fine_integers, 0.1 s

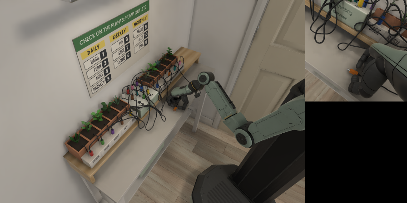R 171 -530 10, 18 11 -98, 52 -85 0, 12, tips 22 34 129, 23 78 131, 8 52 89, -13 48 80. Base. Camera 733 48 884, -39 -57 -72, -83 56 0
17097,-53001,1022,-29546,-8295,-3198,1235,2228,3381,12888,2315,7822,13088,826,5232,8949,-1317,4822,8000,0,0,0

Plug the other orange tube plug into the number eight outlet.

17066,-53231,207,-29500,-8421,-3194,892,2228,3681,12888,2415,7422,13088,825,5211,8877,-1315,4822,8009,0,4,-1
